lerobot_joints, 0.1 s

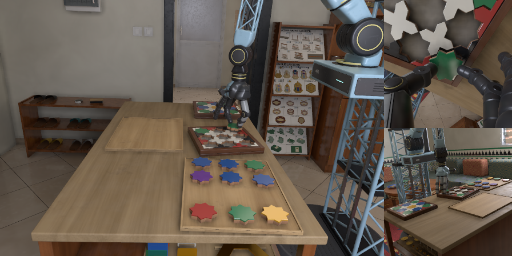R joints 1 39 -4 135 18 7 33, 500 -32 66, 0 0 -100, 57 -82 0, 34, tips 0 -31 175, 30 96 176, 0 27 178, -30 96 176. Torso joints 586. Base. Camera 680 1173 466, 0 -94 -34, -100 -2 4
{"j1.pos": 0.9, "j2.pos": 38.6, "j3.pos": -3.6, "j4.pos": 134.8, "j5.pos": 18.5, "j6.pos": 7.1, "j7.pos": 33.2, "grip.pos": 23, "thumb_x.pos": 0.0, "thumb_y.pos": -30.8, "thumb_z.pos": 175.3, "index_x.pos": 30.3, "index_y.pos": 95.6, "index_z.pos": 175.9, "middle_x.pos": 0.0, "middle_y.pos": 27.0, "middle_z.pos": 177.6, "ring_x.pos": -30.3, "ring_y.pos": 95.7, "ring_z.pos": 175.7, "t1.pos": 586.0, "forward.pos": 0.0, "left.pos": 0.0, "turn_left.pos": 0.0}

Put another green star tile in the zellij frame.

{"j1.pos": 0.8, "j2.pos": 39.0, "j3.pos": -3.6, "j4.pos": 134.5, "j5.pos": 18.5, "j6.pos": 7.1, "j7.pos": 33.3, "grip.pos": 13, "thumb_x.pos": 0.0, "thumb_y.pos": -8.9, "thumb_z.pos": 167.3, "index_x.pos": 30.3, "index_y.pos": 95.6, "index_z.pos": 175.9, "middle_x.pos": 0.0, "middle_y.pos": -5.1, "middle_z.pos": 163.7, "ring_x.pos": -30.3, "ring_y.pos": 95.3, "ring_z.pos": 175.9, "t1.pos": 586.0, "forward.pos": 0.0, "left.pos": 0.0, "turn_left.pos": 0.0}
